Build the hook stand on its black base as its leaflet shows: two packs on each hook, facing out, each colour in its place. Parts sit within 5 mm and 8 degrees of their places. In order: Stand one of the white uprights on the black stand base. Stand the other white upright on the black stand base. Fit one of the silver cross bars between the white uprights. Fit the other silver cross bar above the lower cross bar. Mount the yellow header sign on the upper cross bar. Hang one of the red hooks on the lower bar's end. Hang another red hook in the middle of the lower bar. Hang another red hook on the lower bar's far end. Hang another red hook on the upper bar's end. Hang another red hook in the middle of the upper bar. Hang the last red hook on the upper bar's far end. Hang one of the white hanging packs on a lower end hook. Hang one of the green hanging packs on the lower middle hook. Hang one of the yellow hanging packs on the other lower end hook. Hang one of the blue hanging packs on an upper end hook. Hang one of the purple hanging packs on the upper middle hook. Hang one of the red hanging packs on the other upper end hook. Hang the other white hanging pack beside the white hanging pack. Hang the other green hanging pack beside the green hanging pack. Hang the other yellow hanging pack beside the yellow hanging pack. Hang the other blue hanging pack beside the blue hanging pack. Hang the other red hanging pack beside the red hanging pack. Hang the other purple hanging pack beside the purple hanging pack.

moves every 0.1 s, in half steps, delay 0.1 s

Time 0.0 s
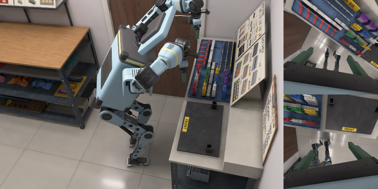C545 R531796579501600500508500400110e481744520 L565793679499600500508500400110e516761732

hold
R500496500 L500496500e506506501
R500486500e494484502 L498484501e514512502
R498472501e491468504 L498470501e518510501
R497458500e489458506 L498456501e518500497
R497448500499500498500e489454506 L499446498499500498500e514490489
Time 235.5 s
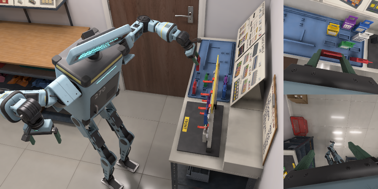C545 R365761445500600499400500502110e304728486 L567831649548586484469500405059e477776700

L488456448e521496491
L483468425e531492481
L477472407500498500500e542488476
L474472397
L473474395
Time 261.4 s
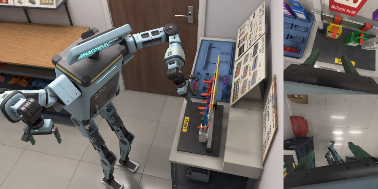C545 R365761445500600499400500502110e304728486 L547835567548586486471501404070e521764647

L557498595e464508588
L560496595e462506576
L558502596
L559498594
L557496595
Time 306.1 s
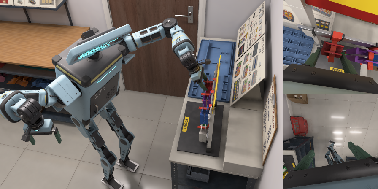C545 R365761445500600499400500502110e304728486 L565804559550586487473501404066e521752641

hold
L500500500500500500496
hold
L500500500500500500496
hold
L500500500500500500496
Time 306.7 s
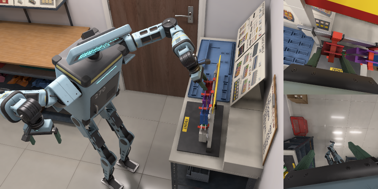C545 R365761445500600499400500502110e304728486 L565804559550586487473501404058e521752641

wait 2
L498498501
hold
L498498501
L496500501
hold
L500502500
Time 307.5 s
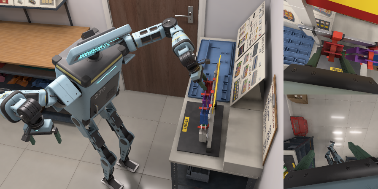C545 R365761445500600499400500502110e304728486 L564804559550586487473501404058e521752641

hold
hold
hold
L500500500500500500512
hold
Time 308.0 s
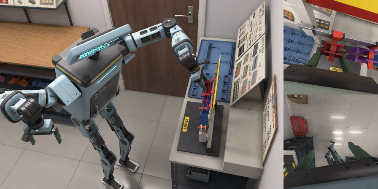C545 R365761445500600499400500502110e304728486 L564804559550586487473501404058e521752641

hold
hold
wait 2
L486486505
L472474509501502502500
L468472504
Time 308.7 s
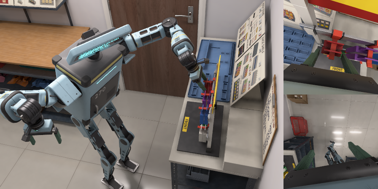C545 R365761445500600499400500502110e304728486 L562803559550586487473501404070e521752642

L468482497502500503500
L461490479
L454494459
L454500439e504480442
L460504425500500503500
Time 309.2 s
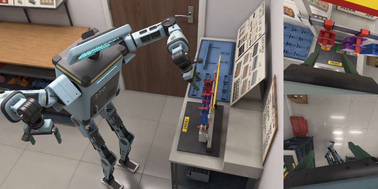C545 R365761445500600499400500502110e304728486 L552799554548587488472502404070e521749639

L478506421
L495508431
L508508448
L513506468
L509502486
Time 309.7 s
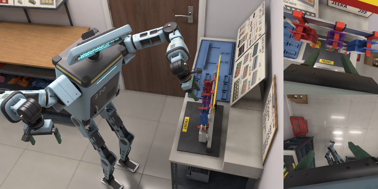C545 R365761445500600499400500502110e304728486 L550801537547587488473502404070e521748621

hold
hold
L522500493499502498500
L545500486498502497500
L557502482498500497500
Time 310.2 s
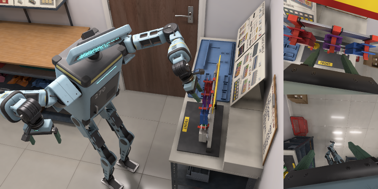C545 R365761445500600499400500502110e304728486 L552801535548587487472501404070e521748618

L557500482498500497500e498504481
L545504486
L531508491
L515510496499500498500
hold
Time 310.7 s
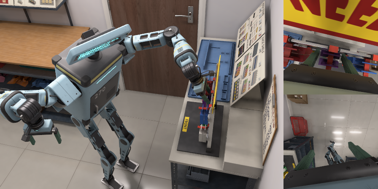C545 R365761445500600499400500502110e304728486 L565802531549586486472500404070e521751614

hold
L500500500502500499496
hold
L500500500500500500496
L501500502500500500496
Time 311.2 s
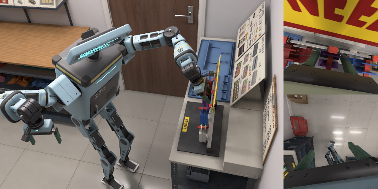C545 R365761445500600499400500502110e304728486 L565802531550585486472501404066e521751614

hold
L500500500500500500496
hold
L499500498500500500496
hold
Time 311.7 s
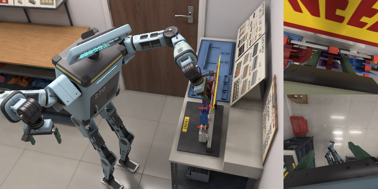C545 R365761445500600499400500502110e304728486 L565802531550585486472501404059e521751614

L500500500500500500496
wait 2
L498498501
hold
L496498501
L496500501
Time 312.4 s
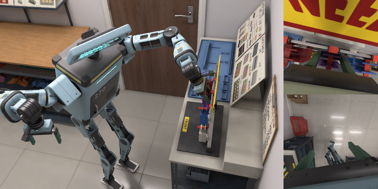C545 R365761445500600499400500502110e304728486 L565802531550585486472501404058e521751614

hold
L498502501
hold
hold
hold
L500500500500500500512
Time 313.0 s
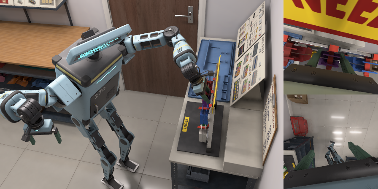C545 R365761445500600499400500502110e304728486 L564802531550585486472501404058e521751614

hold
hold
hold
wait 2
L478492507501500502500
L454484515501500504500
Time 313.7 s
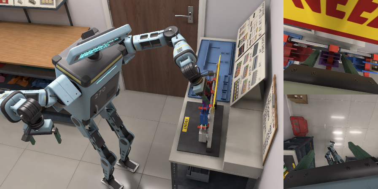C545 R365761445500600499400500502110e304728486 L564802531550585486472501404070e521751614

L443474518501500504500
L443466518e495472516
L448448517501500502500e492464519
L449434519e491464517
L437438520e490466523
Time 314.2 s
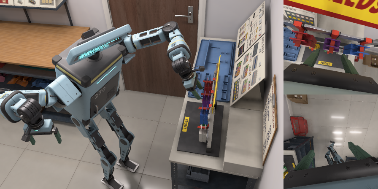C545 R365762445500600499400500502110e304728486 L551794536548587486471501404070e520745620

L424454525e491472522
L419466526e492474519
L425482524e494482512
L441484518e493482508
L460494513e495490504
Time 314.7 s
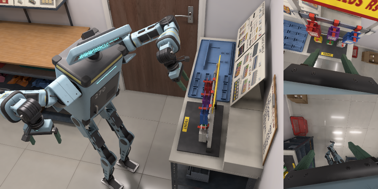C545 R365762445500600499400500502110e304728486 L533783541548587486471501404070e518737625

Re500498500 L479498506e497494502
hold
hold
hold
hold
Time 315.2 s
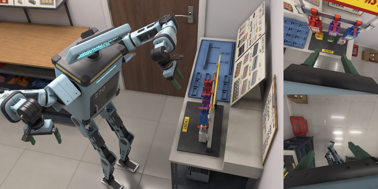C545 R365762445500600499400500502110e303728486 L526781543548587487472501404070e517736625

hold
hold
hold
hold
hold
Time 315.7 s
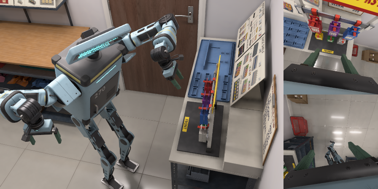C545 R365761445500600499400500502110e303728486 L526781543548587487472501404070e517736625

hold
hold
hold
hold
hold
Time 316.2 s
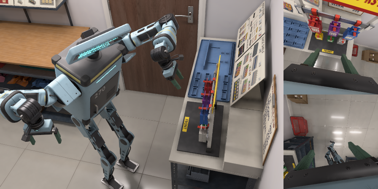C545 R365761445500600499400500502110e303728486 L526781543548587487472501404070e517736625

done
